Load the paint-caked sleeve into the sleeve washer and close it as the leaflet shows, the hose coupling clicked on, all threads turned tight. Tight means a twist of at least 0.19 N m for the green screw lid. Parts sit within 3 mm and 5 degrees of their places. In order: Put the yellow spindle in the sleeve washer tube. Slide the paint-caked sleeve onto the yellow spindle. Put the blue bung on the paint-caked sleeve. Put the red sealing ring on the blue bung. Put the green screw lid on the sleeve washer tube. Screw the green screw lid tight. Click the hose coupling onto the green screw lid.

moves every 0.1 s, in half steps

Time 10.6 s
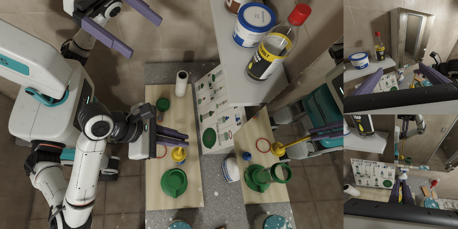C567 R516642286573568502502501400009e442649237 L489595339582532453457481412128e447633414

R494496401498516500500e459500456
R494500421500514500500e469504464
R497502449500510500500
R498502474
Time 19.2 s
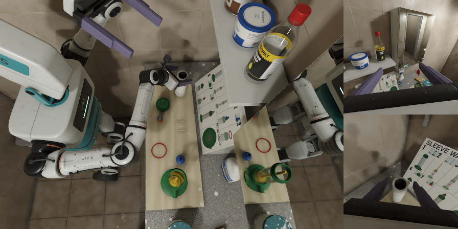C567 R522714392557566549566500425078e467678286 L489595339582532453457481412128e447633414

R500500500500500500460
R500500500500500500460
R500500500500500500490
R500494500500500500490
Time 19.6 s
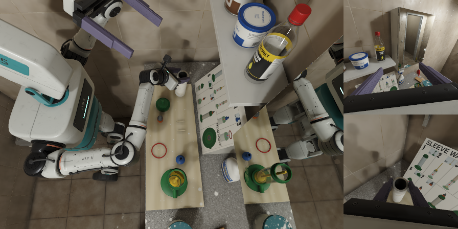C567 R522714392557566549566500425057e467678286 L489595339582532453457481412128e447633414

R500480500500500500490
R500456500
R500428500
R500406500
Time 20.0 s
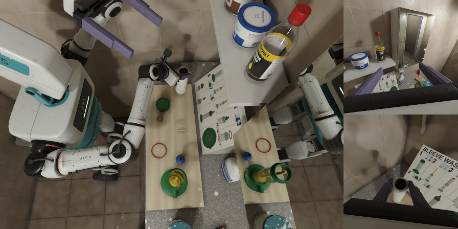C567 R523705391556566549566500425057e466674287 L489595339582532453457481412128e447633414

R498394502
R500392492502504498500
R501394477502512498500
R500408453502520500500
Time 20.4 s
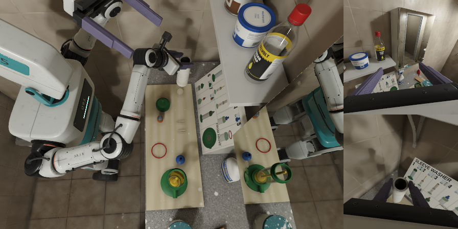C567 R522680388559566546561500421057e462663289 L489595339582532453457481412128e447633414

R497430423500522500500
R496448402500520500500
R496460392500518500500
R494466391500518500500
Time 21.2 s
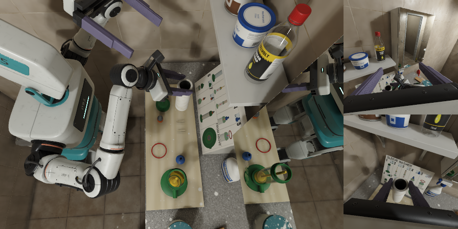C567 R520661343570566527536501407057e456652262 L489595339582532453457481412128e447633414

R494466391498518500500
R494466391498520500500
R494466393500520500500
R494466393500518500500
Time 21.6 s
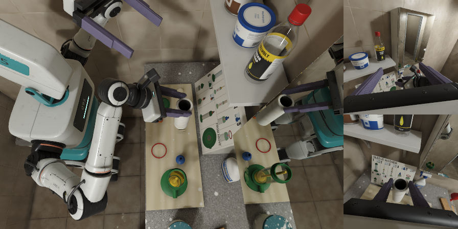C567 R518654320574566517522500403057e450649249 L489595339582532453457481412128e447633414

R492468391500518500500
R491470389500518500500
R491476389500518500500
R493480389498520500500
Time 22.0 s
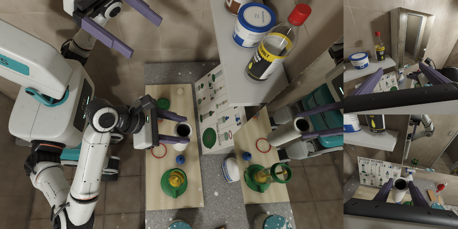C567 R517648296575565507509500400057e443650238 L489595339582532453457481412128e447633414

R493486387498520500500
R492492391500520500500
R491498397500518500500
R494502417500516500500
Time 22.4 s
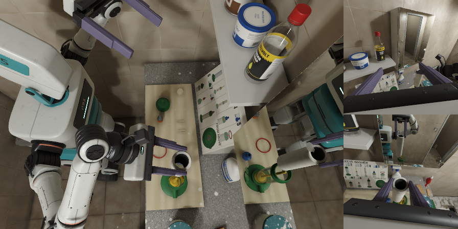C567 R515647273575566497495500400057e437653228 L489595339582532453457481412128e447633414

R496504446500510500500
R498502474500506500500
R500500490
hold
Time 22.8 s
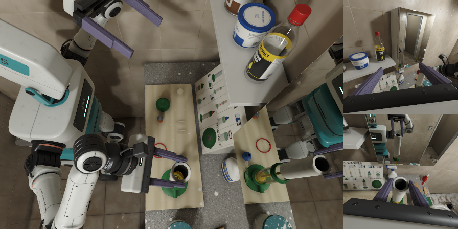C567 R515647267575566494491500400057e434654225 L489595339582532453457481412128e447633414

hold
hold
hold
R500510500498500500500
R500522500
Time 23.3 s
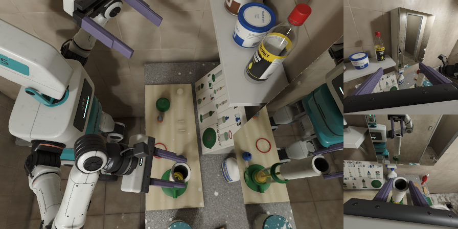C567 R514648267575566493491500400057e434655225 L489595339582532453457481412128e447633414

R500528500
R500528500
R500528500
R500528500
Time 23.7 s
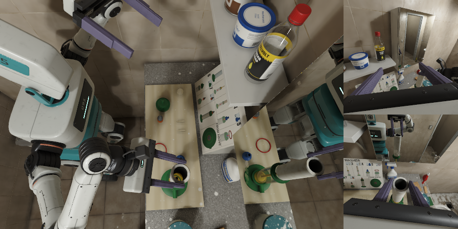C567 R515655267575566493491500400057e434658222 L489595339582532453457481412128e447633414

R500536500e493512487
R500546500
R500564500
R500582500
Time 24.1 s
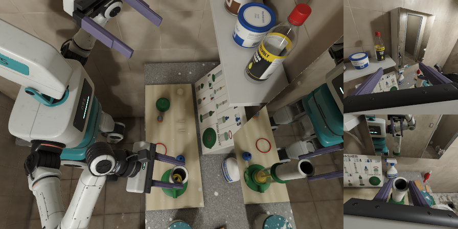C567 R515667267575565493491500400057e432663218 L489595339582532453457481412128e447633414

R500592498
R500592500
R500586500
R500576500
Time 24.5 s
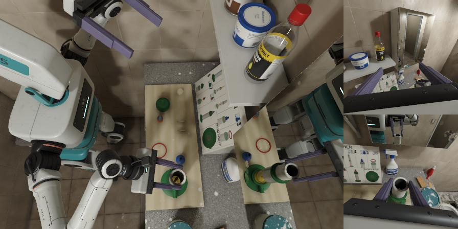C567 R515686267575565493491500400057e430672213 L489595339582532453457481412128e447633414

R500558500e487516489
R500540500e490508492
R498526500e497510497
R498522500e497510497
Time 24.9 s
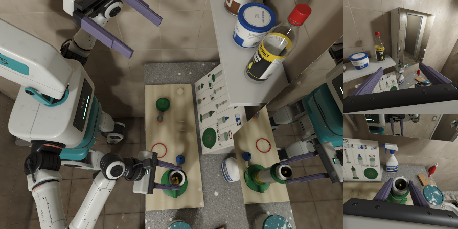C567 R515695267575566493491500400057e428676211 L489595339582532453457481412128e447633414

R500512500
hold
hold
R500500500500500500513
hold
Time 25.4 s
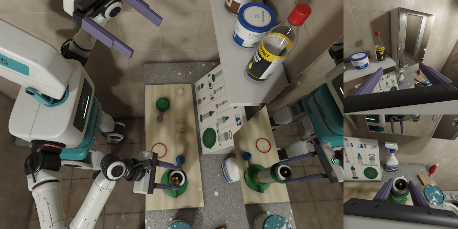C567 R515696267575566493491500400057e427676211 L489595339582532453457481412128e447633414

hold
hold
hold
hold
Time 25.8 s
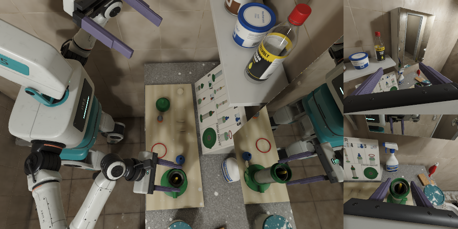C567 R515696267575566493491500400070e427676211 L489595339582532453457481412128e447633414

hold
hold
R492490500
R486480503500500500485
R482466520500500502500
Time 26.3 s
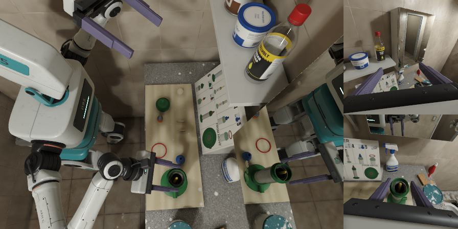C567 R513693268575566493491500400070e427675211 L489595339582532453457481412128e447633414

R483458541
R501468567498500502500
R520488588499500504500
R528520588501500504500
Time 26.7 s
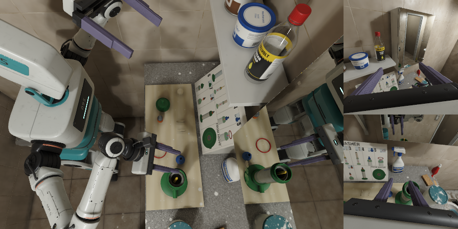C567 R513687281573568493491499400055e438669220 L489595339583532453457481412128e447633414

R526548576501500504500
R516576554501500504500e536510531
R510592535
R504600518500498502500
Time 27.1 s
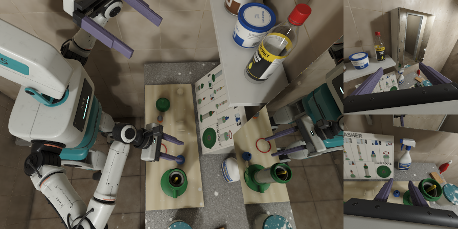C567 R517702293572569493491499400055e447671228 L489595339582532453457481412128e447633414

R500604508501498504500
R500604502
R500602500502500502500
R498594500500500502500
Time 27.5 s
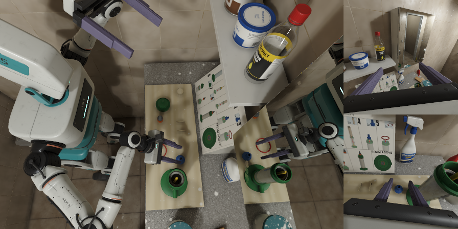C567 R517727294570571494491500400055e449681227 L489595339582532453457481412128e447633414

R498582500501500504500e501530496
R498558500
R500534498
R500516500
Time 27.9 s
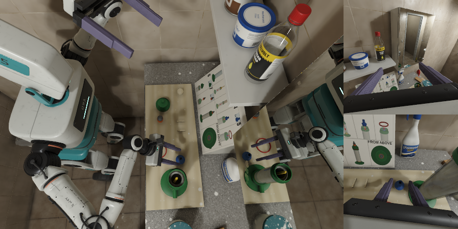C567 R517739294569572494491500400055e449687226 L489595339582532453457481412128e447633413

hold
hold
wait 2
R506510499
R512522499
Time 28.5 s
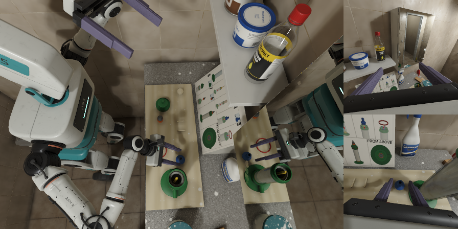C567 R518740294569572494491500400055e449688226 L489595339582532453457481412128e447633413

R518534500
R522536499
R518530498
R510520500
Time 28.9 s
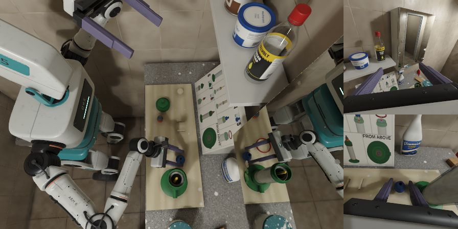C567 R522747294569572494491500400055e450691227 L489595339582532453457481412128e447633413

R506510501
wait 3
R498500500500500500460
R500500500500500500460
R500500500500500500460
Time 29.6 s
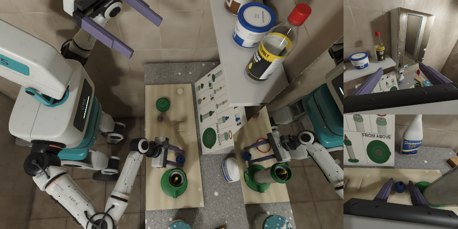C567 R522748294569572494491500400055e450692228 L489595339582532453457481412128e447633414

hold
R500500500500500500460
R500500500500500500468
hold
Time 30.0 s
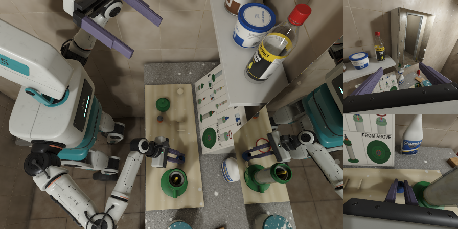C567 R522748294569572494491500400021e450692228 L489595339582532453457481412128e447633414

hold
R500494500
R500480500
R500458498
R500432500
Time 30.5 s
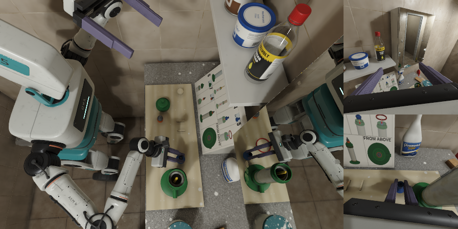C567 R522743294569572494491500400021e450690227 L489595339582532453457481412128e447633414

R500410500e498454502
R500398500e497444503
R500392500e497446507
R500392500e498452509
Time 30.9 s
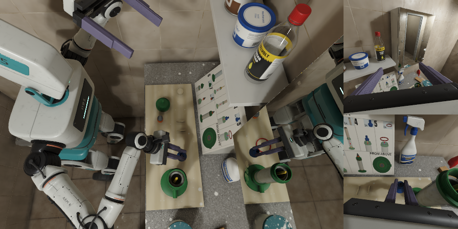C567 R522722294569572494492500400021e449680228 L489595339582532453457481412128e447633414

R500392500e496450509
R500392498
R502392498
R502392500
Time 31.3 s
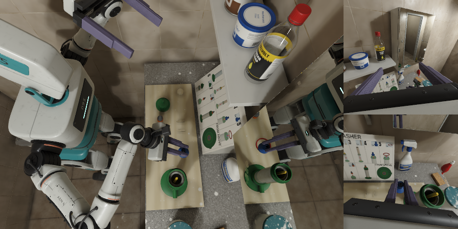C567 R522698294569572494492500400021e448669230 L489595339582532453457481412128e447633414

R499396494
R494402483
R488430458
R480474422
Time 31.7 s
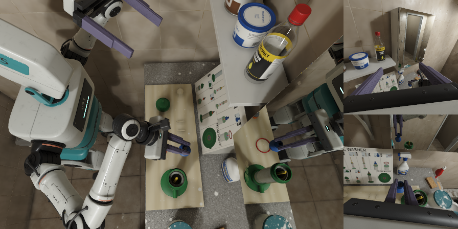C567 R521678289569572494492500400021e446661231 L489595339582532453457481412128e447633414

R476504405e443522431
R474514405
R479512427
R487508454
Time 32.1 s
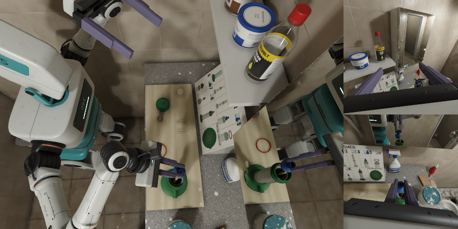C567 R516680270569572495492500400021e434667218 L489595339582532453457481412128e447633414

R494504475
R498502490
hold
hold
R500500500
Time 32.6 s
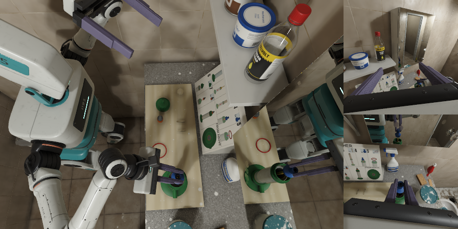C567 R515681267569572494491500400021e432668216 L489595339582532453457481412128e447633414

hold
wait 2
R498508500
R498516500
R500520500
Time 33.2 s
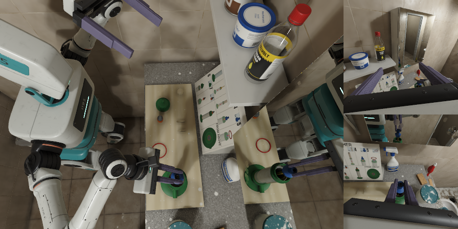C567 R515683267569572494492500400021e432669215 L489595339582532453457481412128e447633414

R500520498
R500524498
R500528500
R500538500
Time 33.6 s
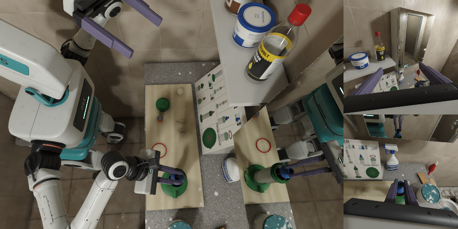C567 R515688267569572494491500400021e431672214 L489595339582532453457481412128e447633414

R500542500
R500538500
R500528500
R498520500
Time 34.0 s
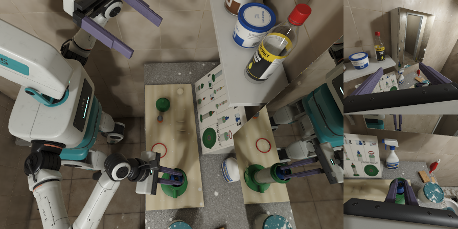C567 R515696267569572494491500400021e430675213 L489595339582532453457481412128e447633414

R500514500
R500510500
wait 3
R500502500500500500511
hold
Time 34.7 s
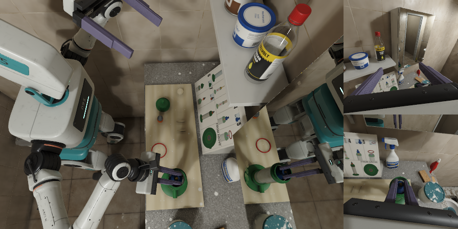C567 R515697267569572494491500400021e430676212 L489595339582532453457481412128e447633414

hold
hold
hold
hold
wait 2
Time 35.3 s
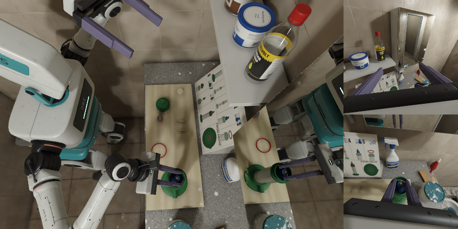C567 R515698267569572494491500400032e430676212 L489595339582532453457481412128e447633414

R494488499
R484476502500498500490
R459466511500492502500
R439464522499484504500e478482493
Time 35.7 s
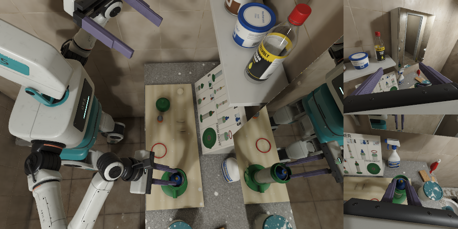C567 R508692269569572497496500400032e428675212 L489595339582532453457481412128e447633414

R427482533499476506500e471488488
R427510539499472506500
R442544544499468506500
R461572546499464506500
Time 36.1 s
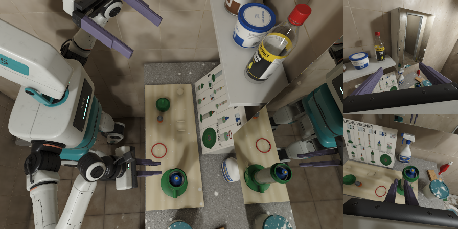C567 R495697277565575511517499402022e422675208 L489595339582532453457481412128e447633414

R480590546499466506500
R493600543499470504500
R501604543500472502500
R507606539502472502500
